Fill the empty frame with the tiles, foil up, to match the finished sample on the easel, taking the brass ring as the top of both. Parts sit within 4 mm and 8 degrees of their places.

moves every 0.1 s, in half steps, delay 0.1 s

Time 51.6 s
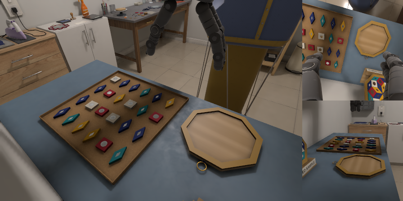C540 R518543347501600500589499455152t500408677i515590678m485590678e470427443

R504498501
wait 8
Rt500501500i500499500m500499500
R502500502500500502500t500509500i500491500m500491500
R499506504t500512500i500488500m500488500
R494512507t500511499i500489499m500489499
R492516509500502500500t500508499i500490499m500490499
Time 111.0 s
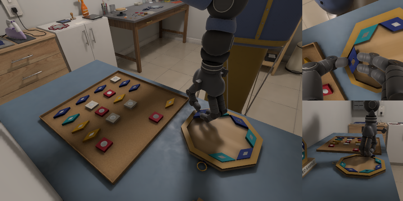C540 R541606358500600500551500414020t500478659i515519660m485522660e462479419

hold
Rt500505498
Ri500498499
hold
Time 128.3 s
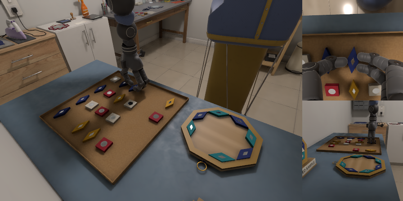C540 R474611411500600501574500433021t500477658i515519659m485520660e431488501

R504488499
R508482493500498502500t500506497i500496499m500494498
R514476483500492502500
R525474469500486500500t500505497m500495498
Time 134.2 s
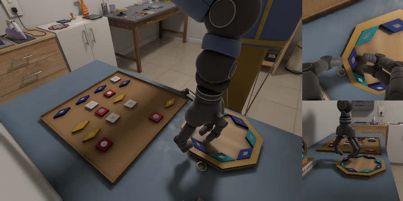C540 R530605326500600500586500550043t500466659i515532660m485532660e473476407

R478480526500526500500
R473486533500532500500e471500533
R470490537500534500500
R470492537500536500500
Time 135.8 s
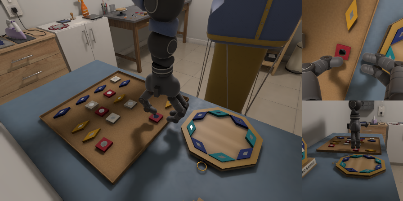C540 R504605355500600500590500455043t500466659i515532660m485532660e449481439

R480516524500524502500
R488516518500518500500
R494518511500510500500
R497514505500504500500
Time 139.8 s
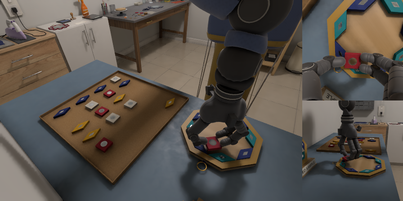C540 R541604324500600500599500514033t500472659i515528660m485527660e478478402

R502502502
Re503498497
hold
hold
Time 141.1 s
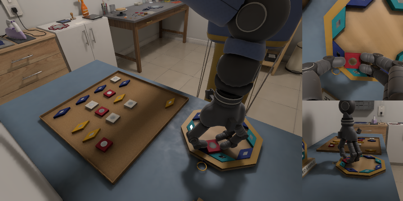C540 R541607324500600500599500514033t500472659i515527660m485527660e478480402

R502502498
R500500498
R500498498
hold
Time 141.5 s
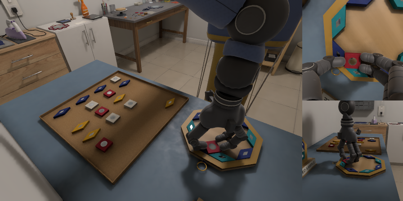C540 R541608324500600500599500514033t500472659i515527660m485527660e478481402

hold
Rt500504498i500497499m500497499
Rt500501500i500499500m500499500
Rt500499500i500501500m500501500
Rt500498500i500502500m500502500
Rt500496500i500504500m500504500
R502498500t500496500i500504500m500504500
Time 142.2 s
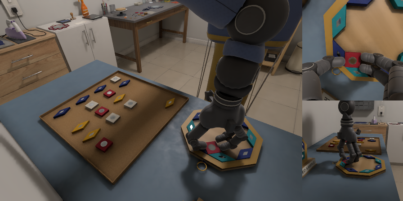C540 R541608324500600500599500514036t500470659i515529660m485529660e478481402

hold
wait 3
R502496500
R502492500
R502486502
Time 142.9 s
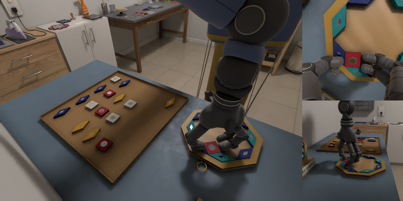C540 R541608323500600500599500514043t500467659i515532660m485532660e478481402

R497478505
R489472512500504500500
R472472527502510500500e476482528
R452478543502514500500
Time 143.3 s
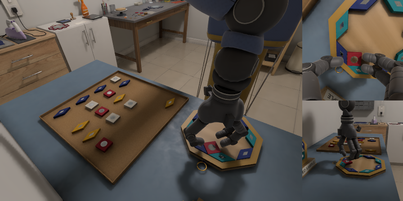C540 R539604325500600500599500512043t500467659i515532660m485532660e476478404

R435482558500520500500
R425488566500524500500
R420492569500526500500e437500577
R422496569502524500500
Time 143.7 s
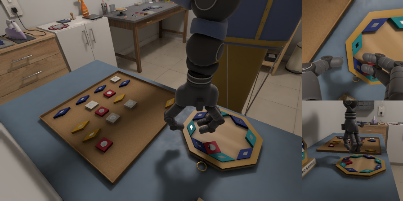C540 R524601337500600499600500497043t500467659i515532660m485532660e465477416

R420498569502524500500
R420502571502526500500
R420502571500526500500e449510585
R418504570502526502500e454508584
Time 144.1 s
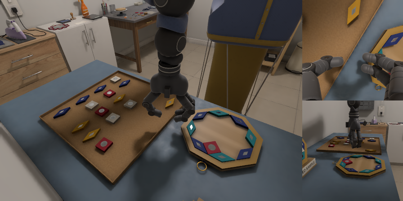C540 R507601351500600500598499479043t500467659i515532660m485532660e452477434

R420504571502526502500e455512587
R422506569500524500500e459516589
R422510569500524500500e463518588
R420514567502524500500e465520589
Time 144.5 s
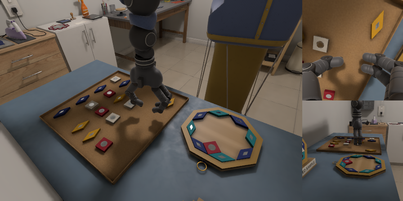C540 R489603366500600500592500461043t500467659i515532660m485532660e442479453

R432514559502522500500e474518572
R442516551500518502500
R462518537500514502500
R477518524502510500500
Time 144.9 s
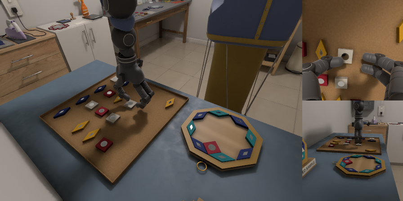C540 R475607378500600500585500448043t500467659i515532660m485532660e436482470

R487514512
R495510505
R500508502500500502500
R502504502
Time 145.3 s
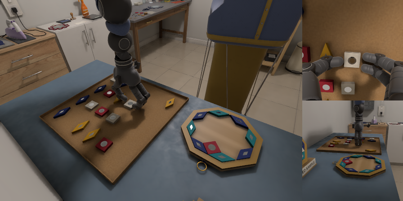C540 R472610380500600501584500445043t500467659i515532660m485532660e435485473

R504502501
hold
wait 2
Rt500506500i500495500m500495500
hold
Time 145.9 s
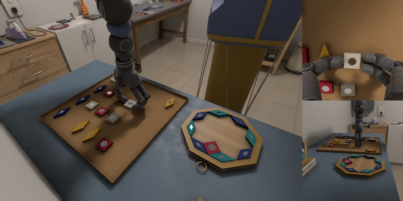C540 R472611380500600500584500445043t500467659i515532660m485532660e435485473

Ri500495500m500495500
Rt500502499i500499499m500499499
Rt500502498i500499499m500499499
Rt500503498i500498499m500498499
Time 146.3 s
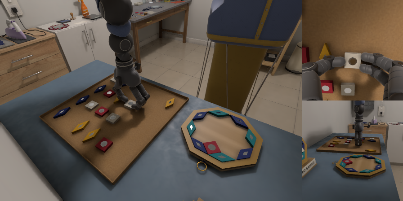C540 R472611380500600500584500445034t500472659i515528660m485528660e435485473

R502494500
R504490501
R509484496
R519476490t500503499m500497499
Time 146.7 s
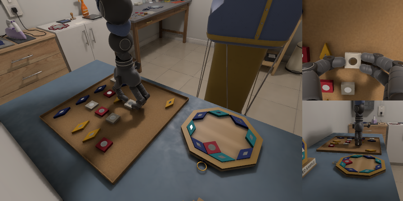C540 R473610380500600500584500445034t500472658i515528660m485528660e435485473

R533472478t500504499i500497499
R548472467500502500500e513484458
R565474454t500505498i500496499m500496499e519484441
R579478445e524486427
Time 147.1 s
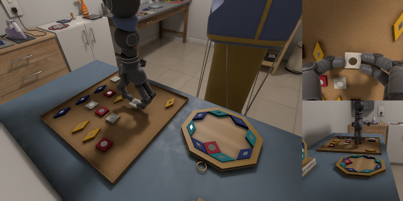C540 R480606375500600500583500444034t500472659i515528660m485528660e437483467

R587482439500502500500t500506497i500495498m500495498e530492416
R589484437t500507497e535496411
R589486439i500494498m500494498e536498416
R591488437498502500500e541498415
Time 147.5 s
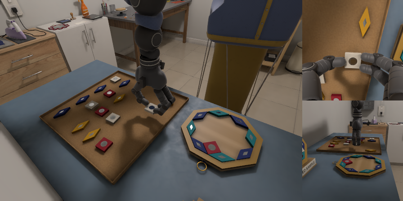C540 R498602362500600501583501444033t500472659i515528660m485528660e444480450

R589492439i500495498e545500415
R589492437m500495498e548498416
R589494437t500506497e561472413
R589494439500502500500e565472416
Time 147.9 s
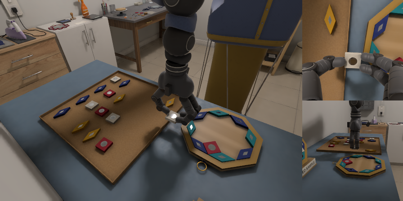C540 R516601349500600500582500443033t500472659i515528660m485528660e454478431

R591494437e562488421
R589498439498502500500e561506425
R587500439498502500500e562508427
R589502437e567514426
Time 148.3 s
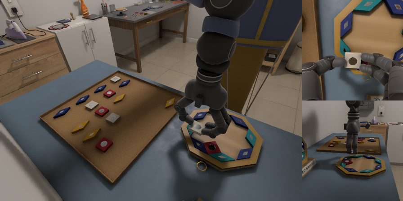C540 R534601335500600500581500442033t500472659i515528660m485528660e468474413

R584504440498502500500e565516432
R574508450
R557510463498502500500
R540512474
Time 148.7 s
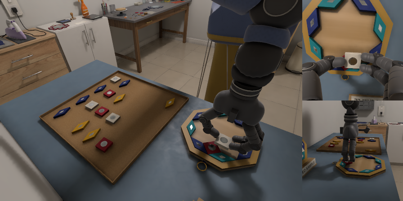C540 R549602325500600500580500441033t500472659i515528660m485528660e482476399

R524512485
R514510493
R507504497
R504500501
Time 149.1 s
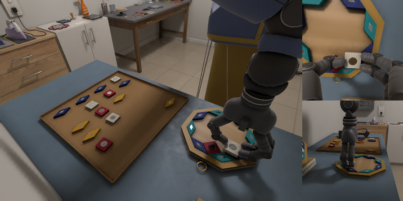C540 R555605321500600500580500440033t500472659i515528660m485528660e487479395

R502500500
hold
R502498500
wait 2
R502498502
hold
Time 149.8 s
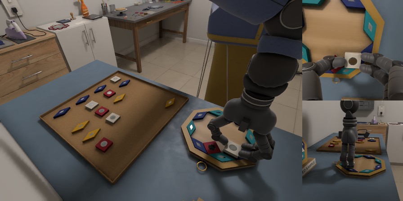C540 R555606320500600500580500440033t500472659i515528660m485528660e487480395

R502500502
R502502502
R502506502
R502506500
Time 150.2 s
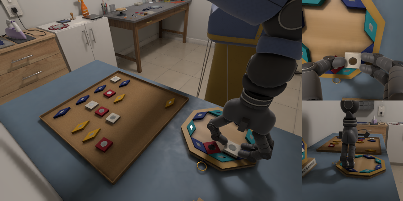C540 R555606321500600500580500440033t500472659i515528660m485528660e486480395

R502506500
R502504500
R502502498
R503500497
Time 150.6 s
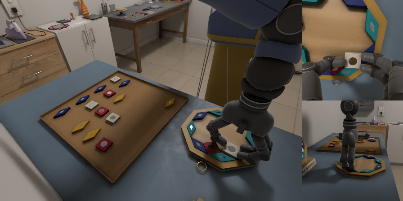C540 R555608321500600500580500440033t500472659i515528660m485528660e486481394

R503498497
hold
hold
hold
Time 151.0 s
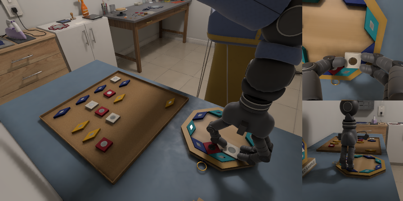C540 R555608320500600500580500440033t500472659i515528660m485528660e487481394

R502498500t500503498i500498499m500498499
Rt500499500i500499500m500499500
Rt500498500i500502500m500502500
Rt500497500i500503500m500503500
Rt500495500i500504500m500504500
hold
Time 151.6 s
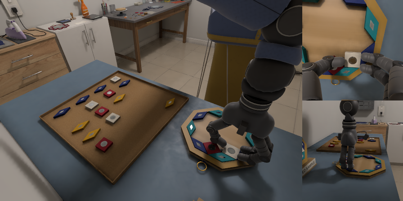C540 R555608320500600500580500440037t500470659i515529660m485529660e487481394

hold
hold
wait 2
R502494500
R502490500
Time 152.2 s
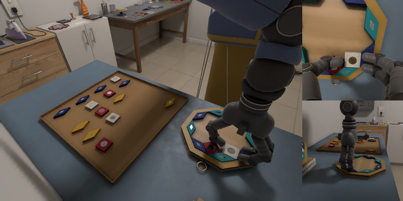C540 R555608320500600500580500440043t500466659i515532660m485532660e487481394

R498482502
R491476502
R474472505e489484512
R452474506e477480524
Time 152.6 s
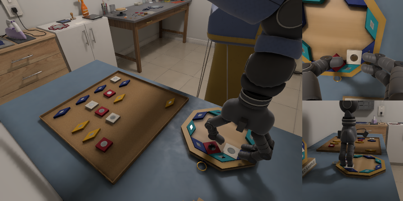C540 R553605320500600500580500440043t500466659i515532660m485532660e486480395

R427478509502498500500e462486535
R408486511e454494541
R397490513500498500500e451494547
R395494513500498500500e451496549
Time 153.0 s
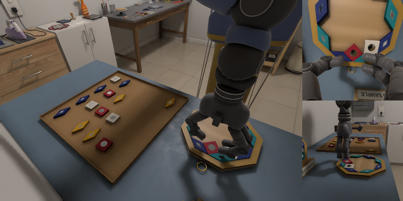C540 R537601322500600500581500441043t500466659i515532660m485532660e479476402

R395494513500496500500e456498546
R395498513e458502544
R396498511500498502500e463504541
R397500513500498502500e465506540
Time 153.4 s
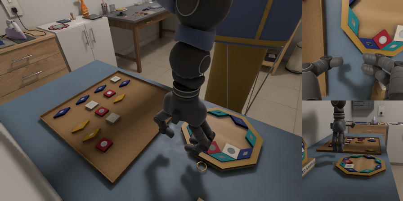C540 R517601324501600500582500443043t500466659i515532660m485532660e468474413

R397502513e467506538
R395502513500498502500e473506533
R397506513500496502500e475508531
R397506513e475510531
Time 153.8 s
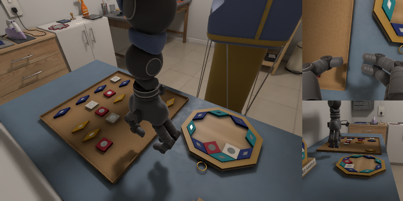C540 R494602326500600500583500444043t500466659i515532660m485532660e461475422

R395506513500498500500e478512526
R397510513e481514523
R406514511500498502500
R418516509500498502500
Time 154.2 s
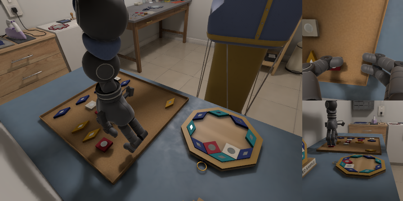C540 R469605329501600500584499446043t500466659i515532660m485532660e456476429

R437514507500498502500
R458516507
R476516505
R489512502
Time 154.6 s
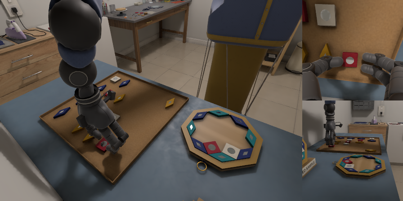C540 R457609330501600500585500447043t500466659i515532660m485532660e453479431

R498508502
R502504500
R502502500
hold
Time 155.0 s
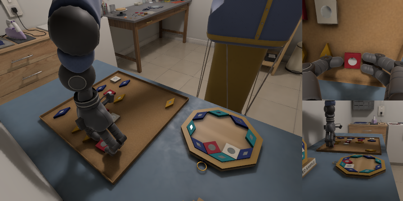C540 R455611330500600500585500447043t500466659i515532660m485532660e453481431

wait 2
Rt500502500i500495500m500495500
hold
Rt500504500i500495500m500495500
Ri500500499m500499500
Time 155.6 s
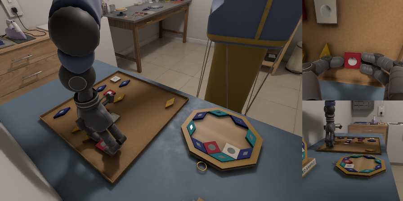C540 R455611330500600500585500447038t500468659i515528660m485528660e453481431

Rt500505499i500498499m500498499
Rt500503499i500499499m500499499
R504494501t500503499i500498500m500498499
R506490501500498500500t500503499
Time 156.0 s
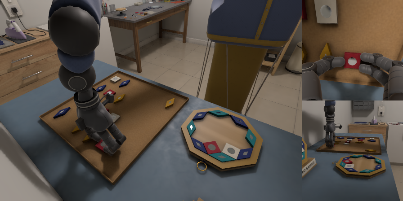C540 R455611330500600500585500447034t500471659i515527659m485527660e453481431

R512484501i500498500
R520476500500496500500t500504498i500497499m500497499e508486491
R539472500500494500500t500505498i500496499m500496499
R557472500500490500500
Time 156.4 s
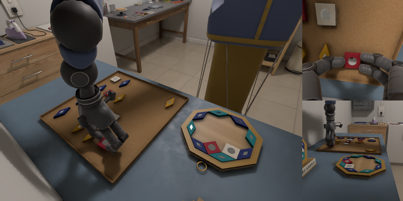C540 R458608330500600500586500449034t500471659i515527660m485527660e454479431

R578476500500486500500t500506498
R592478499500484500500i500495498m500495498
R602482499500482500500t500507497e520488474
R607486498500480500500t500506497e525486469
